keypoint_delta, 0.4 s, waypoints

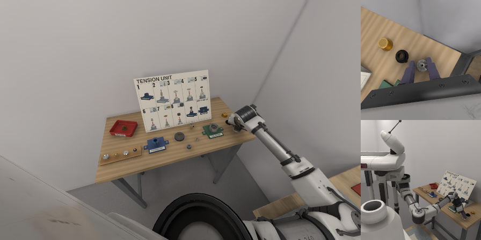R 335 524 467, 30 83 47, 84 0 -54, 30. Base. Head 21 45. Camera 555, 0 71 70, 100 0 0

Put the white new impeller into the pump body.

R500500500526500484476500516
